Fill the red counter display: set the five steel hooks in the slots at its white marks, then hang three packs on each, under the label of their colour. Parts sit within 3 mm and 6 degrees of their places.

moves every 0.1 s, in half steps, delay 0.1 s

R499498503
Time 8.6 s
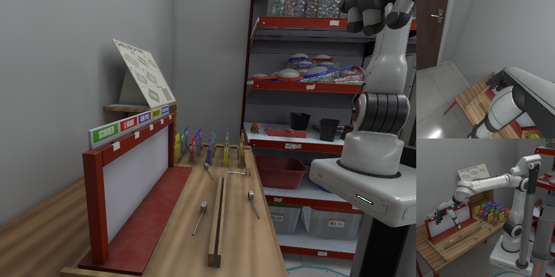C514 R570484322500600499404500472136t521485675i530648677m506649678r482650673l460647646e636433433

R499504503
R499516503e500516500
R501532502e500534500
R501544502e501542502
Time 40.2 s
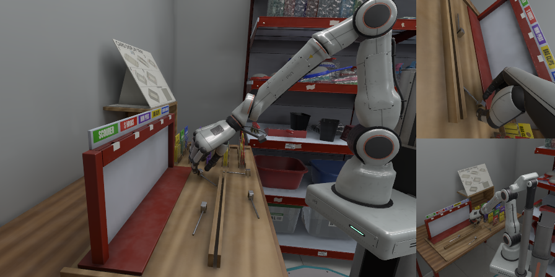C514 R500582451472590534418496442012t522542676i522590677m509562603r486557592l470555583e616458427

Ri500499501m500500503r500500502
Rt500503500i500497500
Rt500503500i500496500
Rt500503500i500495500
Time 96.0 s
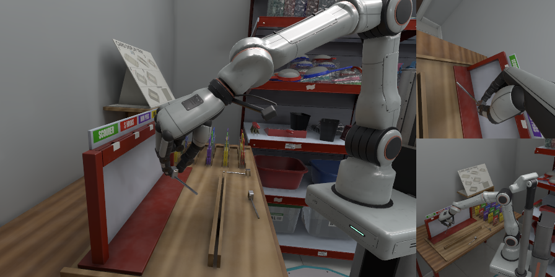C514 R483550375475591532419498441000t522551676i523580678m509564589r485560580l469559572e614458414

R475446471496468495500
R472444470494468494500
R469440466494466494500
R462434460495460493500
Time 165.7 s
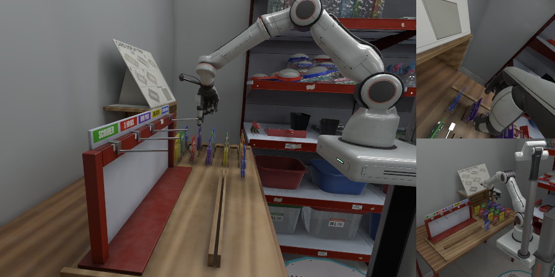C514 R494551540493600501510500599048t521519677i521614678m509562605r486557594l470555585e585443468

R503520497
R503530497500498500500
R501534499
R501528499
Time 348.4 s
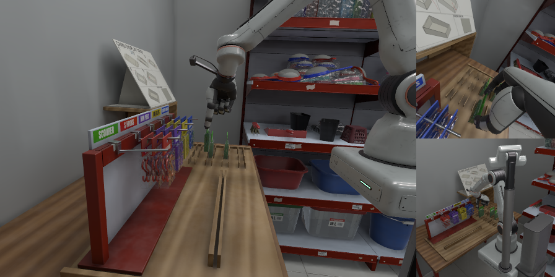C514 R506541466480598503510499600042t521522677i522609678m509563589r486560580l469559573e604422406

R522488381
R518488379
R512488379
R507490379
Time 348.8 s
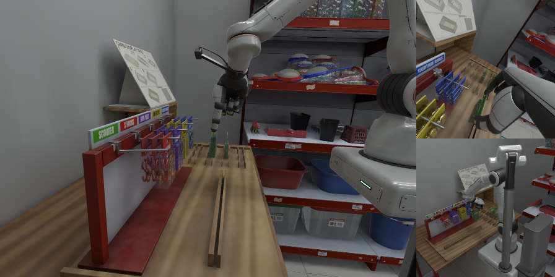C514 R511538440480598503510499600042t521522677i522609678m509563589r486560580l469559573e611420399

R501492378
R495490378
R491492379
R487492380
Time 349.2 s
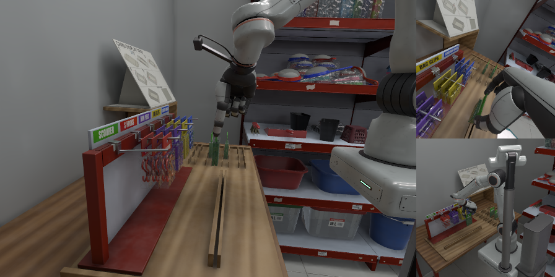C514 R511536413480598503510499600042t521522677i522609678m509563589r486560580l469559573e610420393

R481492380499500499500
R478492380
R472492382
R468492381t502512499m500501500r500501499
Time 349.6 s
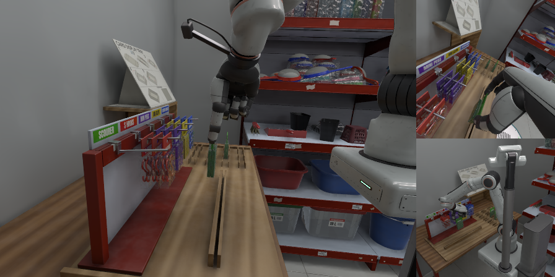C514 R506534387481598504510498599042t521522677i522609678m509563589r486560580l469559573e602424384

R465494386
R461494390
R454494401
R451496421
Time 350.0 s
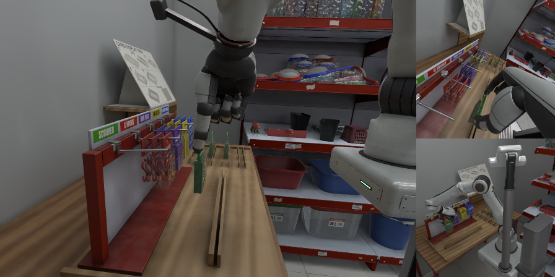C514 R498532362482598503510499599043t522523677i522609678m509564589r486561579l469559572e591432373

R456498448
R469498474
R482498492
hold
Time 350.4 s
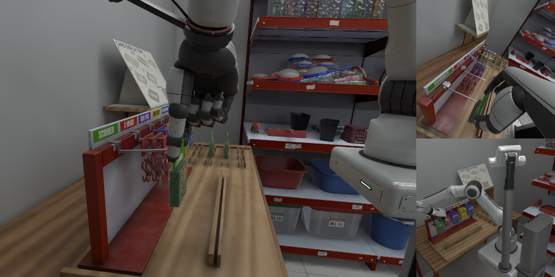C514 R490532352482598503510499599043t522523677i522609678m509564589r486561579l469559572e585437368

R500498500
hold
R501498501499500501500
hold
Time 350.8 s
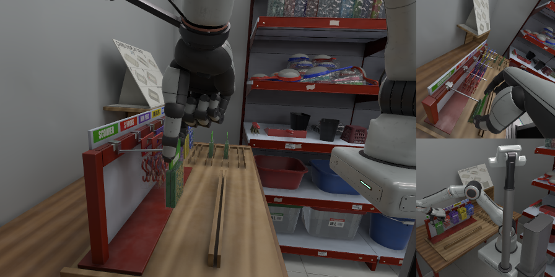C514 R489532351481598502510500600043t522523677i522609678m509564589r486561579l469559572e585437368

hold
hold
hold
R504498504t500511499
hold
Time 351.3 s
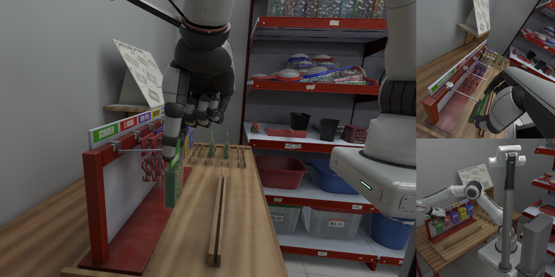C514 R489532352481598502510500600043t522523677i522609678m509564589r486561579l469559572e585437369

hold
hold
R496496504
R488496505
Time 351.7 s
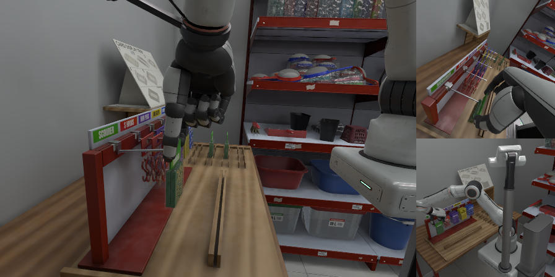C514 R489532352481598502510500600043t522523677i522609678m509564589r486561579l469559572e585437369

R483498505
R477500504
R470500505
R463502506501500501500
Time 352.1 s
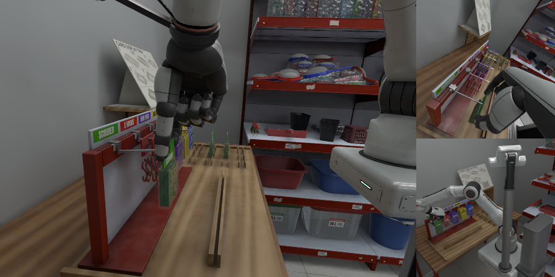C514 R484532353481598502510500600043t522523677i522609678m509564589r486561579l469559572e581440368

R456504507
R454504506
R454504506
R457504506
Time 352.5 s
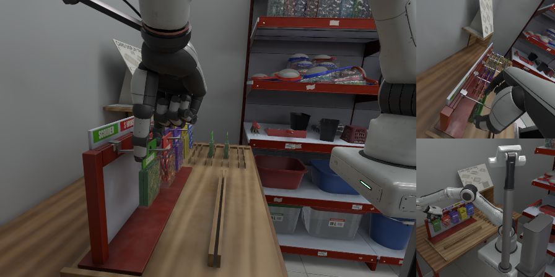C514 R474533354482598503510499599043t522523677i522609678m509564589r486561579l469559572e574448366

R467504505
R479504503
R489504502
R497504503
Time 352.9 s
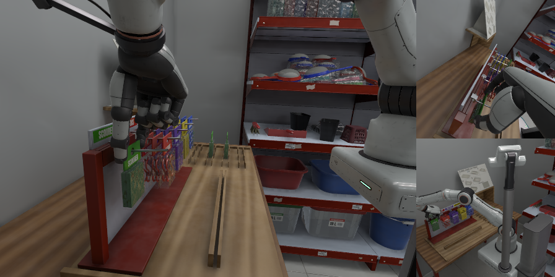C514 R467534354481598503510499599043t522523677i522609678m509564589r486561579l469559572e570452366

hold
hold
Rt500508499i500492499
Rt500503500i500497500
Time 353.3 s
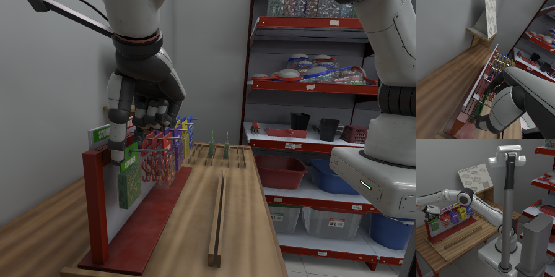C514 R466535354481598502510499600043t522523677i522609678m509564589r486561579l469559572e570452366

Rt500499500i500501500
Rt500499500
Rt500498500i500502500
Rt500498500i500502500
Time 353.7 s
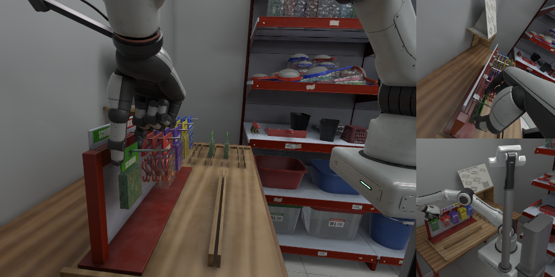C514 R466535354481598502510499600045t521521677i521611678m509564589r486561579l469559572e570452366

Rt500496500i500504500
Ri500503500m500499503r500499502l500499502
Rt500499500m500498509r500499505l501497504
Rm500497511r500498505l501497508
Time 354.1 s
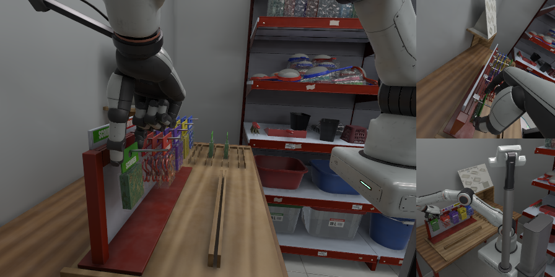C514 R466535354481598502510499600050t521517677i521614678m509564591r486560580l469559573e570452366

Rm500499510r500498509l501499505
R503490503m500500507r500499506l500500503
R503480503r500500505l501500502
R505466512m500500503r500500503l500500502
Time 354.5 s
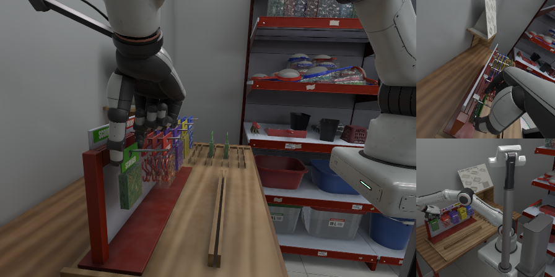C514 R466534354481598502510499600049t521518677i521614678m509562603r486558589l469556580e570452366

R509458525499500499500r500500503l500500502
R516454553l500500502
R523456579500500497500r500499502l501500502
R527462599
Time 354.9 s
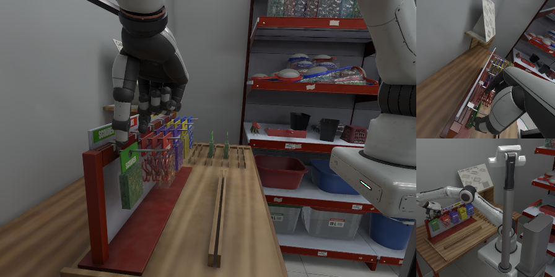C514 R469525362481598502510500600049t521518677i521614678m509562605r486558592l469556582e575444372

R531468612500500497500l501499502
R532476616500500497500
R533482618500500497500
R533488618
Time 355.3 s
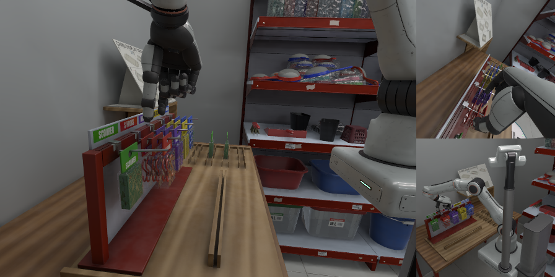C514 R475519387483599501509501600049t521518677i521614678m509562605r486557594l470555585e585433384

R533492618502502496500
R533496618502502496500
R535500619
R535502619501500499500
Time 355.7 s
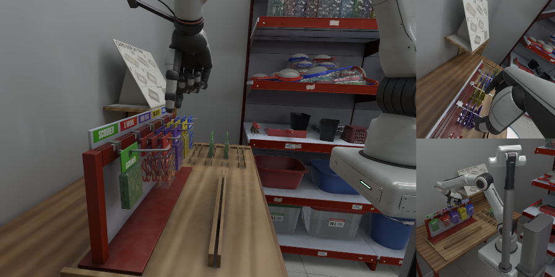C514 R482518413485599501509501600049t521518677i521614678m509562605r486557594l470555585e592427394

R535506619502502496500
R532510616
R532514616501500499500
R533518615501500499500
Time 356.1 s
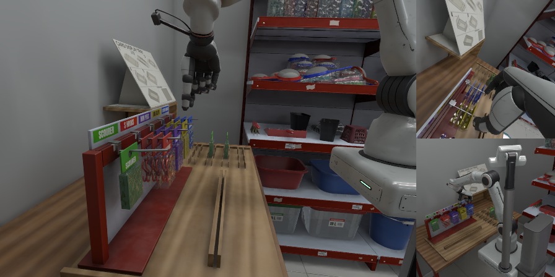C514 R489521439487599500509501600049t521518677i521614678m509562605r486557594l470555585e597425401

R532520616503502497500
R531524615
R533530615501500499500
R532532611501500499500
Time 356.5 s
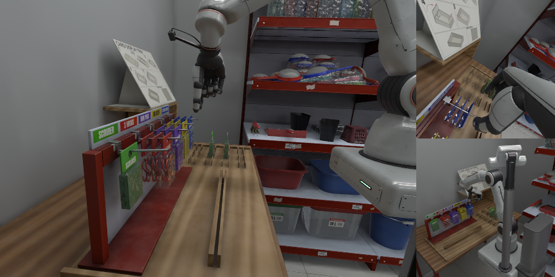C514 R496526464489599500509501600049t521518677i521614678m509562605r486557594l470555585e598425408

R531534612503502497500
R529540611
R530544608501500499500
R530550605501500499500
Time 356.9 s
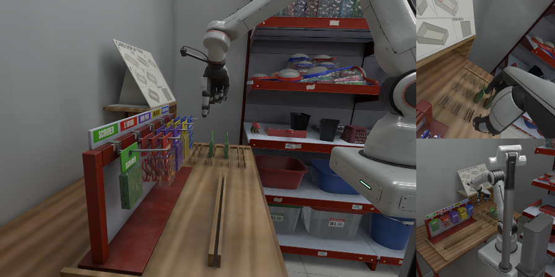C514 R503535489491600499509501600049t521518677i521614678m509562605r486557594l470555585e594428418

R527552599
R524556583504500499500
R519554563
R511540539
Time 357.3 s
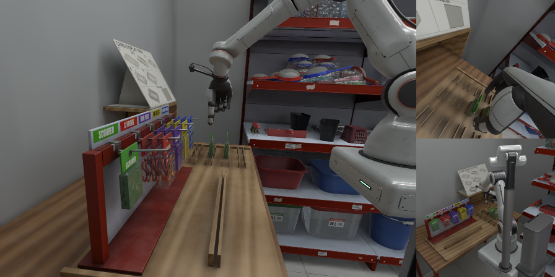C514 R508547509493600499509502600049t521518677i521614678m509562605r486557594l470555585e590434428

R505524517503502500500
R501510504
R501502499
hold
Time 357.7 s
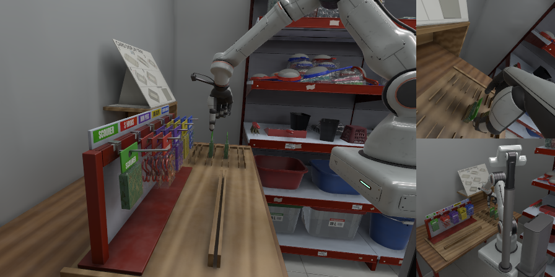C514 R509552513493600500509501600049t521518677i521614678m509562605r486557594l470555585e588435429

hold
hold
hold
R500500497
R502500496
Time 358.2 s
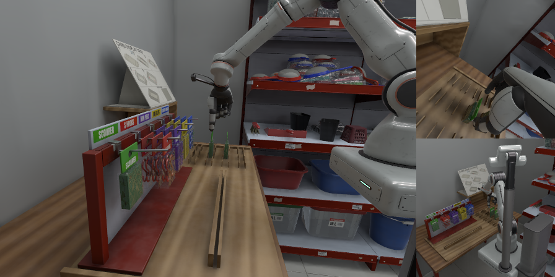C514 R509552513493600500509500600049t521518677i521614678m509562605r486557594l470555585e588436429

R502498496
hold
hold
hold
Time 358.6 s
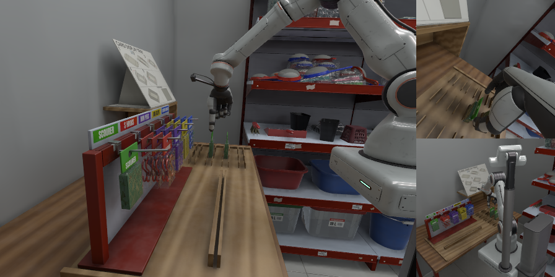C514 R509552513493600500509500600049t521518677i521614678m509562605r486557594l470555585e588435429

R501508499
R501518499500498500500
R501528499
R501532499
R503528497
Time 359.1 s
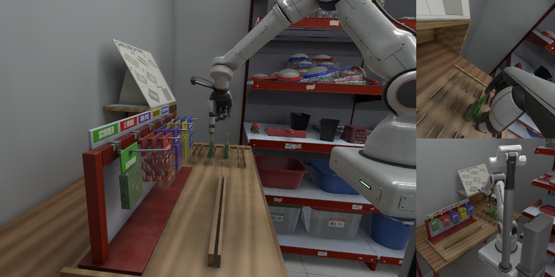C514 R509557513493600500509500600049t521518677i521614678m509562605r486557594l470555585e586438431

R503518497
R501508499
hold
hold
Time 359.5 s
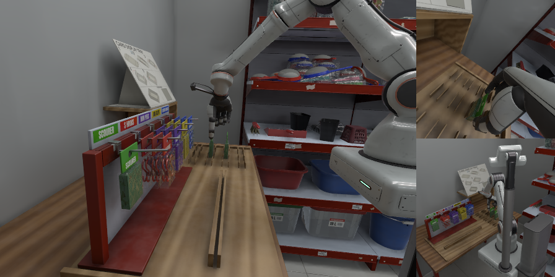C514 R509561513493600500509500600049t521518677i521614678m509562605r486557594l470555585e585439431

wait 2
Rt500503500i500497500
Rt500505500i500495500
Ri500495500
Rt500505500i500495500
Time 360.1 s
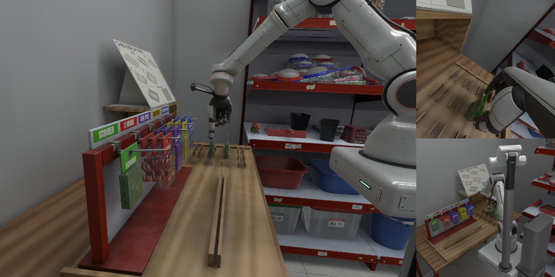C514 R509561513493600500509500600043t521522677i521610678m509562605r486557594l470555585e585439431

Rt500501500i500498500
Rt500505499i500494499m500500498r500501498l500500498
Rt500509499i501491499m500499495r500500496l501500496
Rt500510499i501490499r500500496
Rt500512499i501489499m500500495r500500496l501501496
Rt501512499m500500495r499500496l501501496
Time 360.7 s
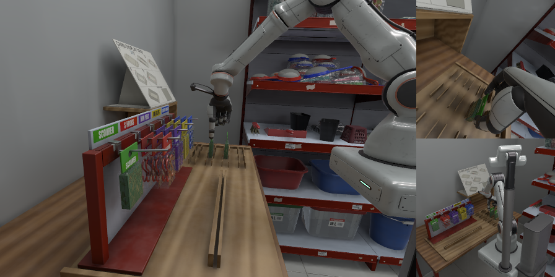C514 R509561513493600500509500600041t521522677i521609678m509561600r486557589l470556580e585439431

R501496499r499500496
R501488499m500500496r500501496l500501497
R503478497m500500496r500501496l500501497
R502464493
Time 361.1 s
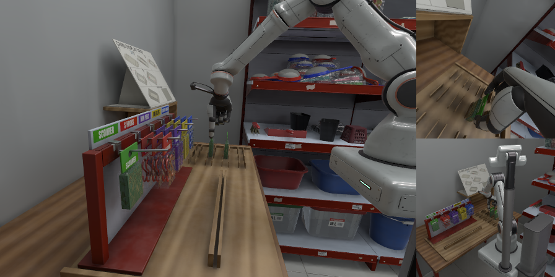C514 R509559513493600500509500600041t521523677i521609678m509561594r486557584l470557576e586438431

R501454483m500501496r500501496l500501497
R500454455
R497460428
R494468403m500502498r499502498l500501499
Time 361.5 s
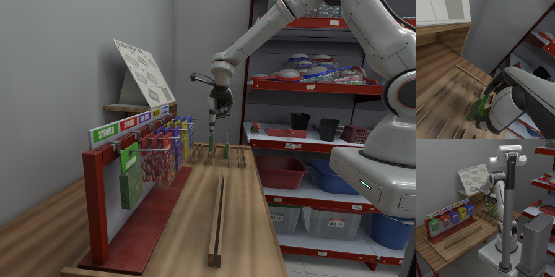C514 R508550503492600501509500600041t521523677i521609678m509562591r486558581l469558573e590432424

R495474389
R495478381
R494480379
R494482379
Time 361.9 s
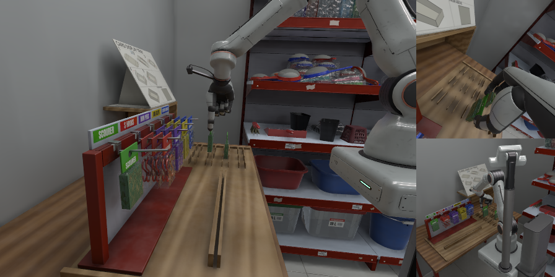C514 R507545479492600502509499600042t521523677i521609678m509564589r486560580l469559572e595427413

R494484379
R494486382
R492486381
R494486379
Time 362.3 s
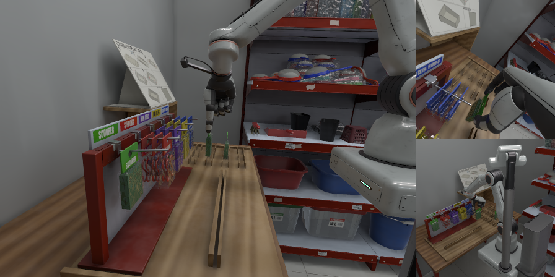C514 R505541452492600502509499600042t521523677i521609678m509564589r486560580l469559572e598424404

R494488379
R492488381
R491488379
R491488379
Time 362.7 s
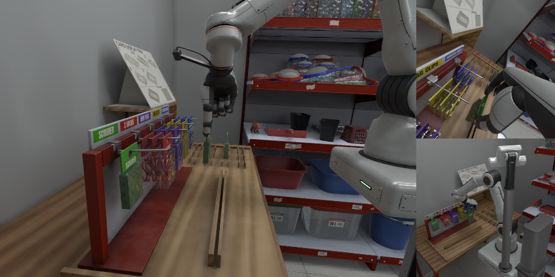C514 R503539425492600501509499600042t521523677i521609678m509564589r486560580l469559572e599424396

R491490382499500499500
R490488380
R489490383
R489490383
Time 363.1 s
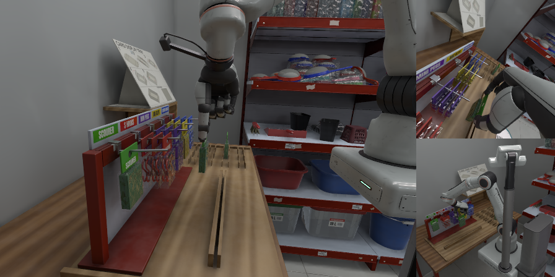C514 R500536399493600502509499600042t521523677i521609678m509564589r486560580l469559572e595426388

R488490382
R487490380
R487490383
R481490386
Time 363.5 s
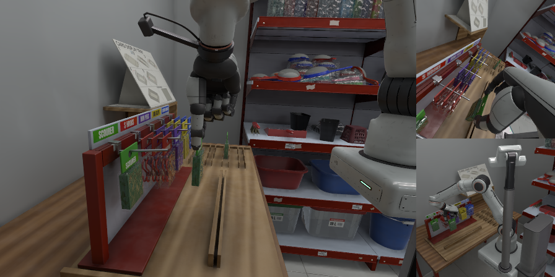C514 R498534373493600502509499600042t521523677i521609678m509564589r486560580l469559572e590431378

R478490391
R474494414
R471496443
R475498472
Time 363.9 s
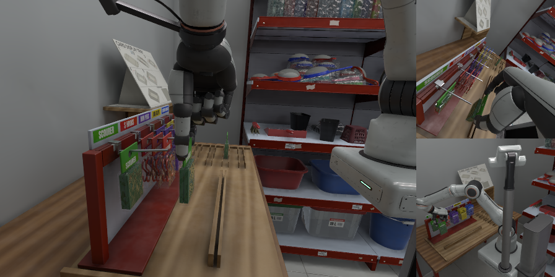C514 R492532354493600502509499600042t521523677i521609678m509564589r486560580l469559572e583439369

R484498491
R492498500
hold
hold
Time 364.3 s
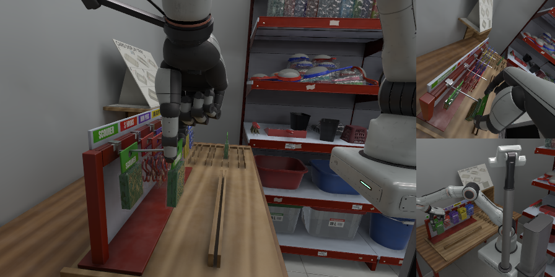C514 R489532352493600501509500600042t521523677i521609678m509564589r486560580l469559572e581441368

hold
R501498501
hold
R501498504
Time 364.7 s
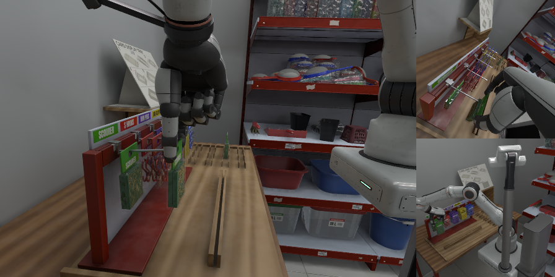C514 R489532352493600500509500600042t521523677i521609678m509564589r486560580l469559572e581440368

hold
hold
hold
R497498503
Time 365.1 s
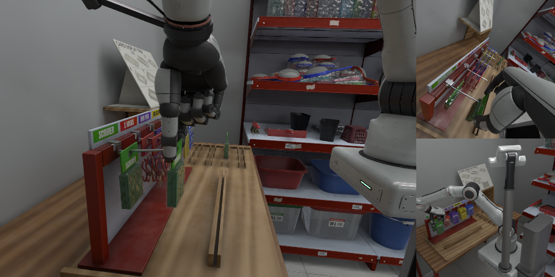C514 R489532352493600500509500600042t521523677i521609678m509564589r486560580l469559572e581440368

R490498504
R481498503
R476500503
R469502504
